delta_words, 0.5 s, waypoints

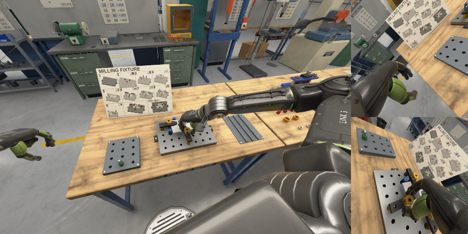R 60 481 370, 1 100 0, -82 0 57, 34, tips 14 21 124, 24 69 125, 6 71 126, -11 43 56, -22 41 51. L -488 409 220, 1 100 -1, -4 -1 -100, 39, tips 15 -20 124, 24 -74 125, 6 -74 125, -10 -40 66, -21 -39 59. Base. Head -23 46. Camera 570, 0 72 69, 100 0 0

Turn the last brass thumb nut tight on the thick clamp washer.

R away 1 ccw 34 close 1t500500500i500498500m500499500r500500500l500500500 L right 0t500500500m499500500r500500500l500500500 B500500500
